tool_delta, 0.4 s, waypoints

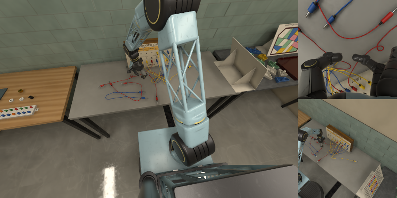R -74 691 664, 15 99 2, -77 11 63, 27, tips 0 -26 158, 30 125 157, 0 24 160, -30 125 157. Base. Camera 781, 0 85 53, 100 0 0

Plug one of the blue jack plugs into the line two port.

R578453517492507565501t500499500i500500500m500500500r500500500 B500500500
